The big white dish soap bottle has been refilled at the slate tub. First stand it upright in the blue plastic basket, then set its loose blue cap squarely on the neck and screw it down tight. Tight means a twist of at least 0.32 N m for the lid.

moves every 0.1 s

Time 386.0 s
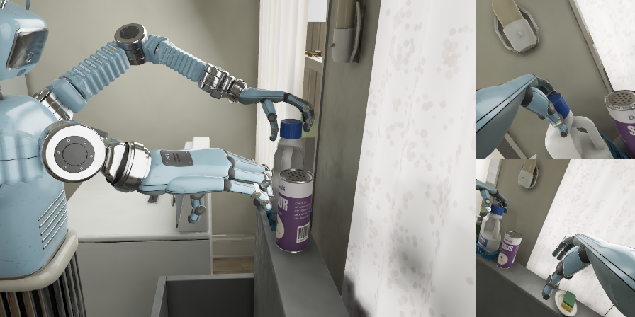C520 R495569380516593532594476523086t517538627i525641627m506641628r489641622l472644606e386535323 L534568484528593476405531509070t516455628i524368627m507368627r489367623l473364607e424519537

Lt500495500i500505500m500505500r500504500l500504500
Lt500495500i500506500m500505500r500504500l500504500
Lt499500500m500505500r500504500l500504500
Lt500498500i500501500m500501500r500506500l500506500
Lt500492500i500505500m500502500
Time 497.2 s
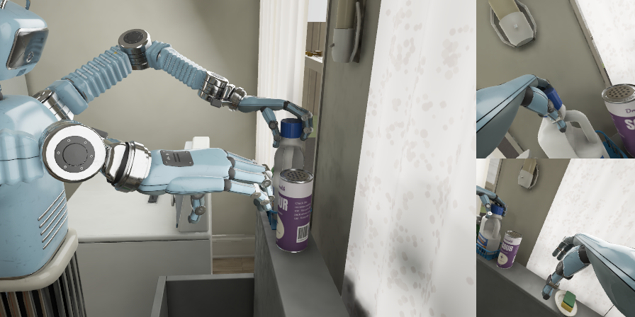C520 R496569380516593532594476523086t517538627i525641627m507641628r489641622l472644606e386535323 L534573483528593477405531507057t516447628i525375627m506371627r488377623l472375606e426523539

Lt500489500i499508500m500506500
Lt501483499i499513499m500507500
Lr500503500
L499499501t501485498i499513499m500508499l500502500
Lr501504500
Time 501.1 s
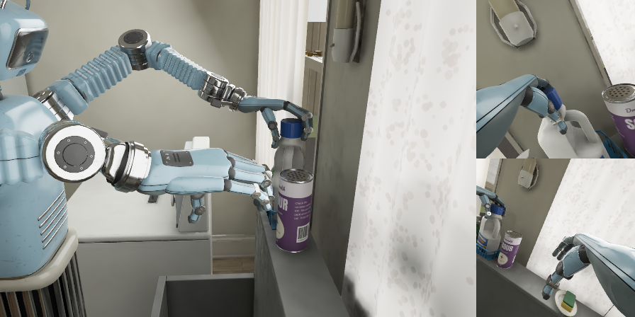C520 R496569380516593532594476523086t517538627i525641627m506641628r489641622l472644606e386535323 L534573484528593477405531507061t516450628i525374627m506371627r489373623l473372606e426523539

Lt500496500i501500500r500505500l500505500
Lt500496500i500499500r500505500l500505500
Lt500499500i500502500m500501500r500502500l500501500
Lt500493500i499508500m500504500l500499500
Lt500487500i499512500m500506500r500502500
Lt500484499i499512499m500506500r500503500
Lt500484499i499513499m500507500l500501500
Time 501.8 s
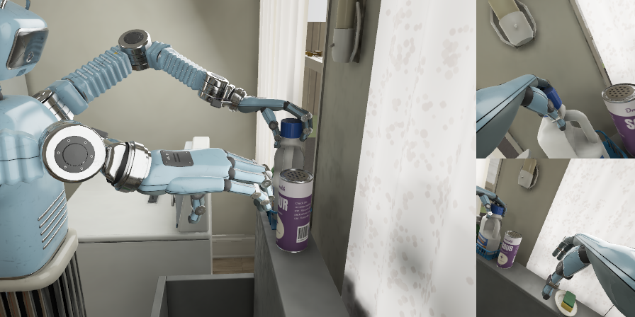C520 R496569380516593532594476523086t517538627i525641627m506641628r489641622l472644606e386535323 L534574483528593477405531507051t516443628i525377627m506373627r488378623l472376606e426523539

Li499513499r500504500l500502500
hold
hold
Lt501486498
hold
L499499501
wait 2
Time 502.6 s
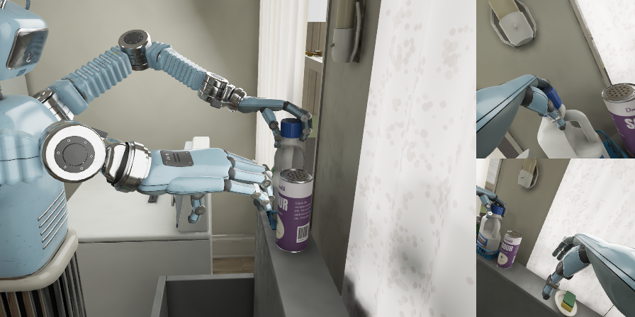C520 R496569380516593532594476523086t517538627i525641627m506641628r489641622l472644606e386535323 L534574484529593477405531507051t516443628i525377627m506374627r488378623l472378606e426523539

Lt501489499i499510499m500505499
Lt500496500i500504500m500502500r500501500
Lt500501500i500499500m500499500r500499500l500499500
Lt500503500i500497500m500497500r500497500l500497500
Lt500504500i500495500m500495500r500495500l500494500
Lt500511500i500490500m500490500r500491500l500490500
Lt500512500i499490500r500490500
Lt500508500i500495500m500499500r500493500l500494500
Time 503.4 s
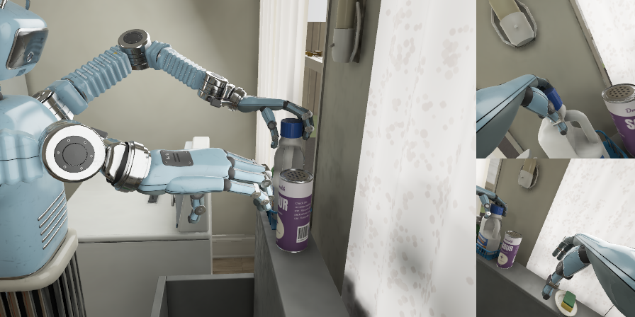C520 R495569380516593532594476523086t517538627i525641627m506641628r489641622l472644606e386535323 L534573484528593477405531507072t516454628i525367628m506364628r488369623l472368607e426523539

Lt500502500l500495500
Lt500499500i500502500
hold
Lr501500500
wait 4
L500500499
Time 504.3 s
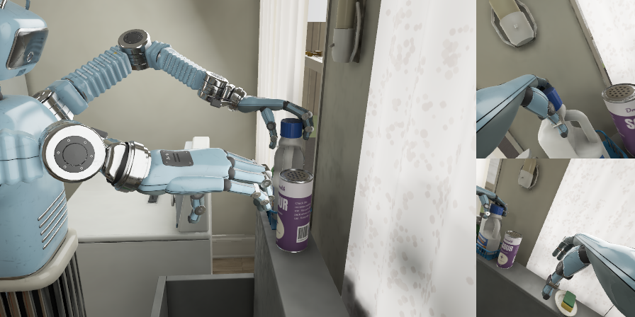C520 R495569380516593532594476523086t517538627i525641627m506641628r489641622l472644606e386535323 L534573484528593477405531507073t516456628i525367628m506366628r489366623l472363606e426523539

hold
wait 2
Lt500497500i500505500m500505500r500504500l500505500
hold
Lt500497500i500505500m500505500r500504500l500504500
Lt500496500i500505500m500505500r500505500l500504500
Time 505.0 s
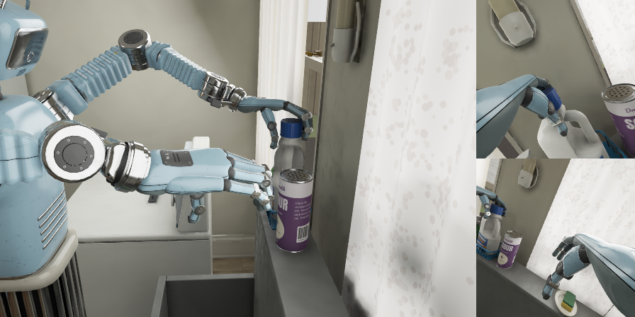C520 R495569380516593532594476523086t517538627i525641627m506641628r489641622l472644606e386535323 L534573483528593477405531507065t516453628i525372628m506371628r489369623l472368607e426523539

Li500505500m500505500l500504500
Lt500496500i500505500m500500499r500505500l500504500
Lt500496500i500505500m500499500r500505500l500504500
Li500500499r500505500l500504500
Lt500496500i500499500r500505500l500504500
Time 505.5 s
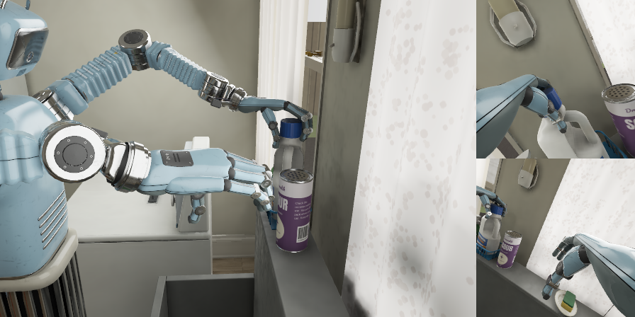C520 R496569380516593532594476523086t517538627i525641627m506641628r489641622l472644606e386535323 L534573483528593477405531507057t516448628i525377627m506372628r489377623l472375606e426523539

Li500504500m500502500r500501500l500503500
Lt500491500i499510500m500505500r500502500
Lt500485499i499514499m500507499r500503500
Li499511499
L499500501499499500500t501485499i499513499m500507499l500503500
Lm500508499
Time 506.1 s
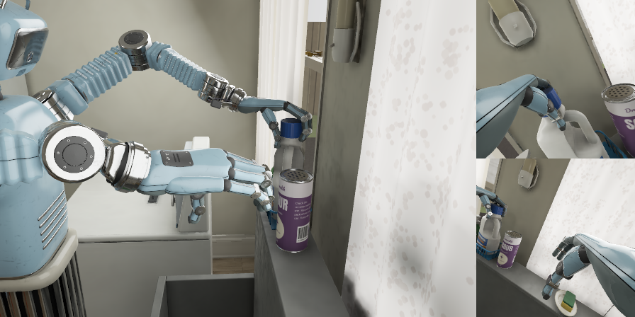C520 R495569380516593532594476523086t517538627i525641627m506641628r489641622l472644606e386535323 L534574483529593477405531507050t516443628i525380627m506375627r489377623l472378606e426523539

hold
Lr500504500
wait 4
L499500501
hold
hold
L499500501t500492500i499507500m500504500r500502500
Lt500499500i500501500m500501500r500501500
Lt500502500i500498500m500498500r500498500l500498500
L499500501t500504500i500496500m500496500r500496500l500495500
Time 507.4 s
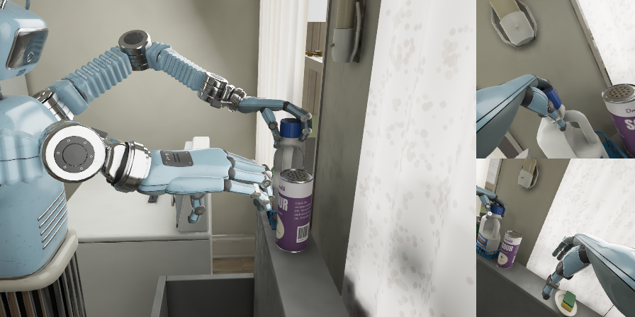C520 R495569380516593532594476523086t517538627i525641627m506641628r489641622l472644606e386535323 L534574484529593476405531506052t516445629i525378628m506374627r489377623l472380606e426523539

Lt500510500i500488500m500491500r500491500l500486500
Lt500512500i499487500m500490500r500489500l501489500
Lt500507499i499488499m500496500r500493500
Li500498499l500495499
Li500502500m500502500
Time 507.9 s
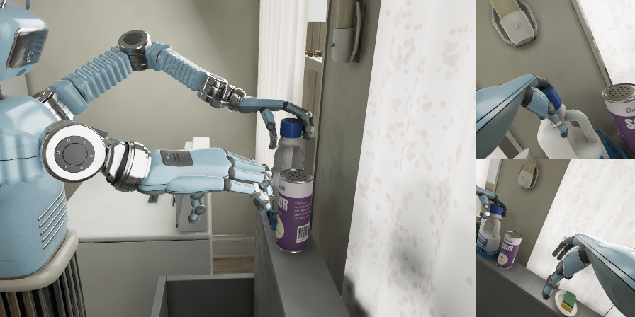C520 R495569380516593532594476523086t517538627i525641627m506641628r489641622l472644606e386535323 L534574484529593476405531506074t516456628i525365627m506366628r489366623l472365606e426523539

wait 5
L500499499
hold
hold
L500500500
hold
Lt500495500i500505500m500505500r500505500l500506500
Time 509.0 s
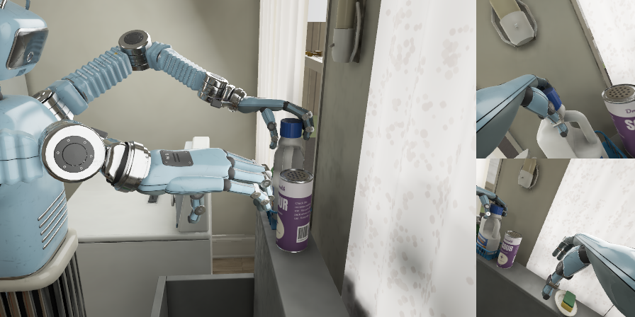C520 R495569380516593532594476523086t517538627i525641627m506641628r489641622l472644606e386535323 L534573483529593476405531506072t516455628i525367627m506366628r489366623l472363606e426523539

hold
Lt500495500i500505500m500505500r500505500l500505500
Lt500495500i500505500m500505500r500505500l500505500
Lt500495500i500505500m500505500r500505500l500505500
Lt500495500i500505500m500505500r500505500l500506500
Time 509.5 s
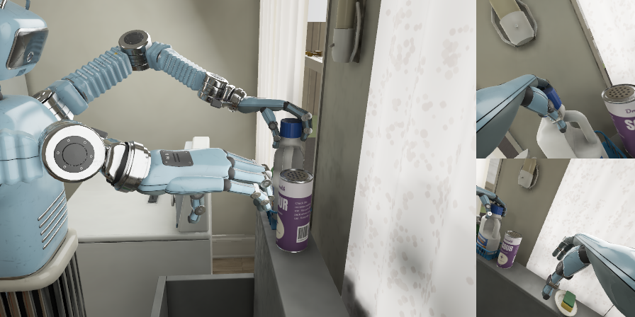C520 R495569380516593532594476523086t517538627i525641627m506641628r489641622l472644606e386535323 L534574483529593476405531506056t516447628i525375627m506374628r489375623l472373606e426523539

Lt500501500i500505500m500499500r500505500l500506500
Lt500501500i501500500m500499500r500505500l500506500
Lt500494500i500502500m500502499r500501500l500501500
Lt500486500i499506500m500505500r500501500
Lt500481499i499511499m500507499r500503500
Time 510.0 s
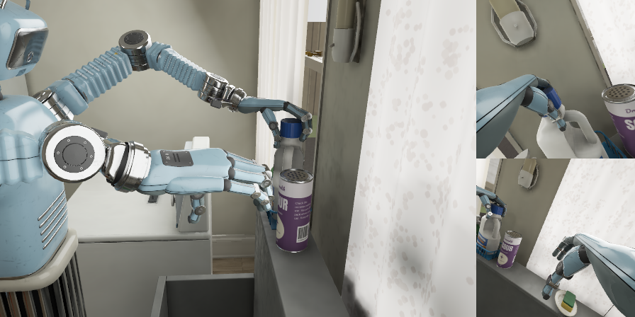C520 R495569380516593532594476523086t517538627i525641627m506641628r489641622l472644606e386535323 L534574483529593476405531506051t516443628i525378627m506374627r489377623l472378606e426523539

Lt500484499i499511499
Lt500485498i499511499m500509499l500501500
hold
L500500501
hold
L499500501500500501500
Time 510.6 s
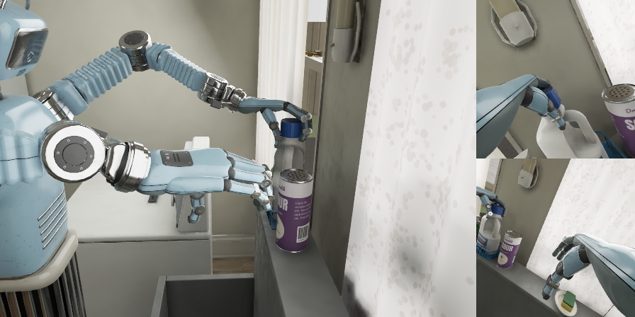C520 R495569380516593532594476523086t517538627i525641627m507641628r489641622l472644606e386535323 L534574483529593476405531506049t516443628i525380627m506374627r488377623l472378606e426524539

hold
hold
Lt500492500i500506500m500505500r500502500
Lt500499500i500501500m500501500r500501500
Lt500502500i500498500m500498500r500498500l500498500
Lt500504500i500496500m500496500r500496500l500495500
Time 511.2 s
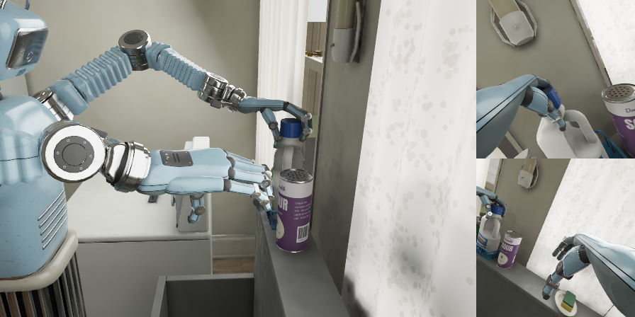C520 R495569380516593532594476523086t517538627i525641627m506641628r489641622l472644606e386535323 L534574483528593477405531506053t516445628i525378627m506373627r488375623l472377606e426523539

Lt500509500i500489500m500491500r500492500l500486500
Lt500512500i499487500m500490500r500490500
Li499491500m500497500r500494500
Lt500504500i500498500l501497500
hold
Lt500499500
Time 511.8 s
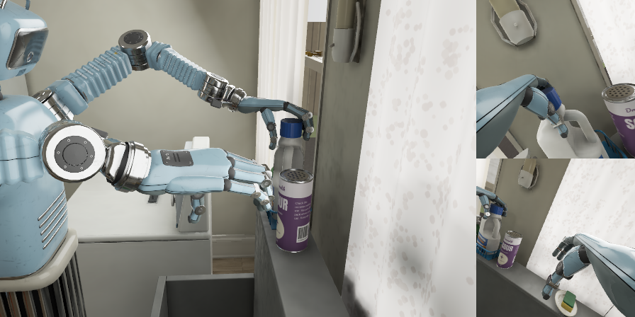C520 R495569380516593532594476523086t517538627i525641627m506641628r489641622l472644606e386535323 L534574484528593476405530506073t516456628i525366627m506366627r488366623l473363606e426523539

Li500501500
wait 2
Lt500497500i500505500m500505500r500505500l500505500
Lt500496500
Li500505500m500505500r500505500l500505500
Lt500496500i500505500m500505500r500505500l500505500
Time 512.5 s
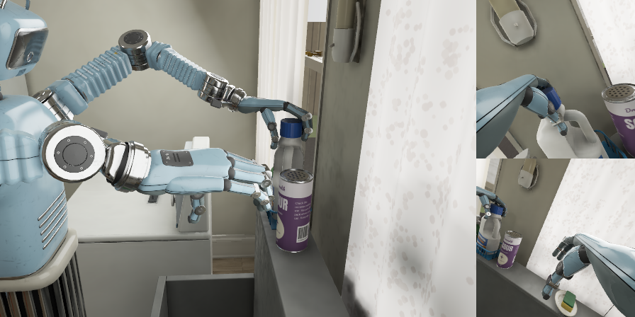C520 R495569380516593532594476523086t517538627i525641627m506641628r489641622l472644606e386535323 L534574484528593476405530506064t516452628i525372627m506372627r488371623l473369606e426523539

Lt500496500i500505500m500505500r500505500l500505500
Lt500496500i500505500m500505500r500505500l500505500
Lt500496500i500505500m500499500r500505500l500505500
Lt500496500i500505500r500505500l500505500
Lt500501500i500505500r501500500l500505500
Lt500497500i500503500m500503500r500501500l500502500
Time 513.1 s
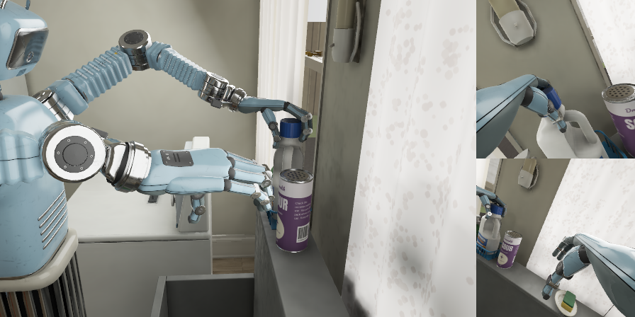C520 R496569380516593532594476523086t517538627i525641627m507641628r489641622l472644606e386535323 L534574483528593476405530506055t516448628i525380627m506373627r489377623l473379606e426523539

Lt500490500i499506500m500506500r500502500
Lt500483499i499510499m500508499r500503500
Lm500506499
Lt501485499i499511499m500508499r500504500l500502500
L499500500500501500500i499511499m500509499
hold
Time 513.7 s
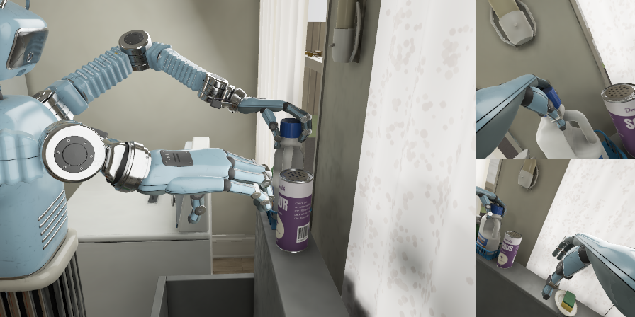C520 R496569380516593532594476523086t517538627i525641627m506641628r489641622l472644606e386535323 L534574483528593477405531507048t516443628i525381627m506375627r488377623l473380606e426523539

hold
Lt500492500i499506500m500505500r500502500
Lt500499500i500501500m500501500r500501500
Lt500502500i500498500m500498500r500498500l500498500
Lt500504500i500496500m500496500r500496500l500495500
Lt500509500i500487500m500491500r500492500l500485500
Lt500512499i500485500m500490500r500490500l500488500
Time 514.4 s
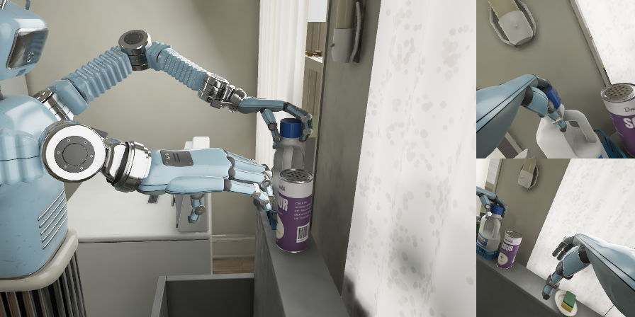C520 R495569380516593532594476523086t517538627i525641627m506641628r489641622l472644606e386535323 L534574483528593476405530507059t516448629i525375628m506370628r488373623l472374607e426523539

L500499501t500508499i500489499m500496499r500493500
Li500498500l500496500
Lt499500500m500502500r501500500
Lt500499500
Li500501500
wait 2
Lt500495500i500505500m500505500r500505500l500504500
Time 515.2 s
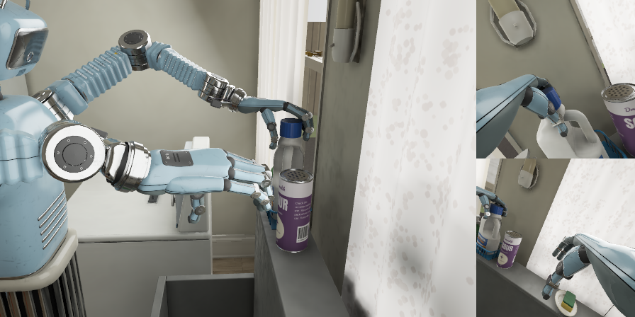C520 R495569380516593532594476523086t517538627i525641627m506641628r489641622l472644606e386535323 L534574484528593476405530507072t516455628i525367627m506367627r489366623l472364607e426523539

hold
Lt500495500i500505500m500505500r500505500l500504500
Lt500495500i500505500m500505500r500505500l500504500
Lt500495500i500505500m500505500r500505500l500504500
Lt500495500i500505500m500505500r500505500l500504500
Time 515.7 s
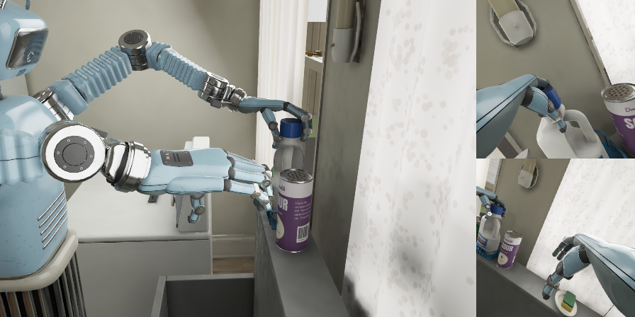C520 R495569380516593532594476523086t517538627i525641627m506641628r489641622l472644606e386535323 L534574484528593476405531507055t516447628i525376627m506374627r489375623l472372607e426523539

Lt500501500i500505500m500499500r500505500l500504500
Lt500501500i500505500m500499500r500505500l500504500
Lt500498500i500501500m500501500r499500500l500505500
Lt500490500i499504500m500504500r500501500
L499500500t500483499i499508499m500506499r500502500
Lt500482499i499510499m500507499
Lt501483498i499511499m500508499l500502500
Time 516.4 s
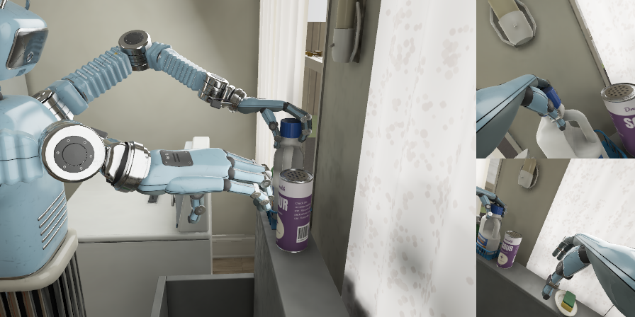C520 R495569380516593532594476523086t517538627i525641627m506641628r489641622l472644606e386535323 L534574483528593476405531508049t516443628i525380627m506374627r489376623l472378606e426523539

L500500500500499500500m500509499r500504500
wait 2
Lt500488499i499509499m500507499r500503500
Lt500495500i500503500m500503500r500501500
Lt500501500i500499500m500499500r500499500l500499500
Lt500503500i500497500m500497500r500497500l500497500
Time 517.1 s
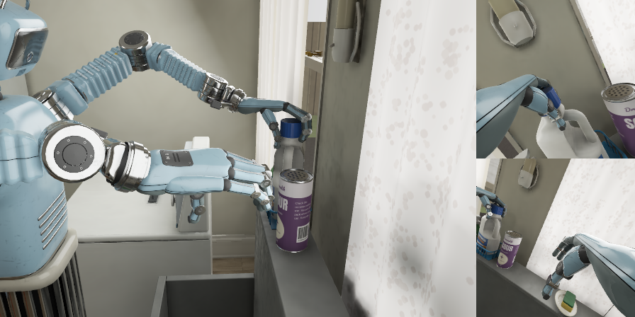C520 R495569380516593532594476523086t517538627i525641627m506641628r489641622l472644606e386535323 L534574483529593477405531507052t516444628i525378627m506373627r488375622l472379607e426523539

Lt500504500i500495500m500495500r500495500l500494500
Lt500512500i500487500m500489500r500491500l500485500
Lt500513500i500487500m500493500
Lt500508500i500492500m500499500
Lt500502500i500499500
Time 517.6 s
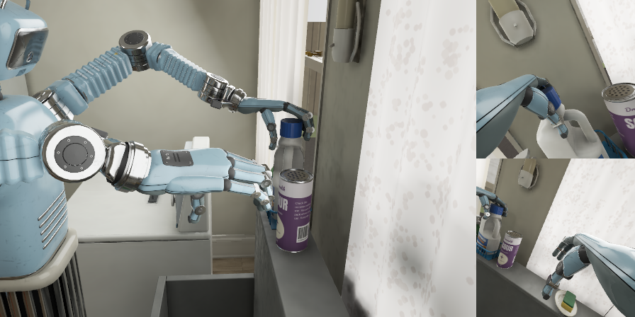C520 R495569380516593532594476523086t517538627i525641627m506641628r489641622l472644606e386535323 L534574484528593477405531507076t516457628i525365627m506365627r488366623l472364607e426523539

Lt500498500i500502500
hold
Lt500499500
hold
Lt500496500i500505500m500505500r500505500l500504500
Lt500495500
Li500506500m500505500r500505500l500504499
Lt500495500i500506500m500505500r500505500l500504499
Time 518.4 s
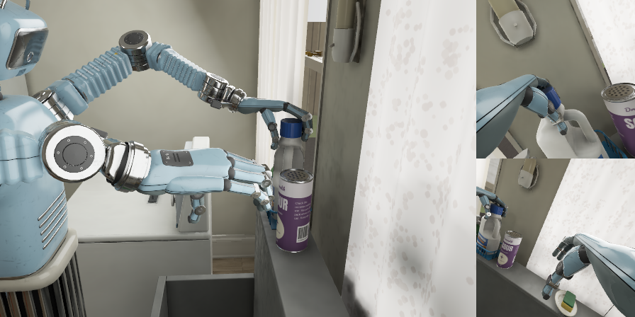C520 R495569380516593532594476523086t517538627i525641627m506641628r489641622l472644606e386535323 L534574483528593477405531507063t516451628i525371627m506371628r488371622l472368607e426523539

Lt500495500i500505500m500505500r500505500l500504500
Lt500495500i500505501m500505500r500505500l500505500
Lt500495500i500505501m500499500r500505500l500505500
Lt500501500i500505500r500505500l500505500
Lt500501500i500500499m500500499r501500500l500505500
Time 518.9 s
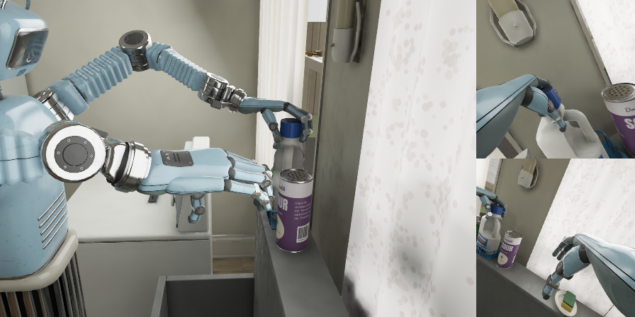C520 R496569380516593532594476523086t517538627i525641627m506641628r489641622l472644606e386535323 L534574483528593477405531507054t516446628i525379628m506373628r488377622l472375606e426523539

Lt500495500i500502500m500503500r500501500
Lt500487500i499506500m500506500r500502500
Lt500482499i499511499m500507499
Lr500503500
Lt501484498i499510499m500508499r500504500l500501500
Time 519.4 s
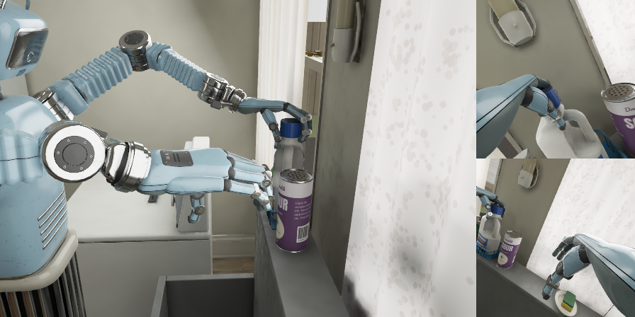C520 R495569380516593532594476523086t517538627i525641627m506641628r489641622l472644606e386535323 L534574483528593477405531507048t516443628i525381627m506375627r488376622l472379606e426523539

hold
hold
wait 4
L499499502
hold
hold
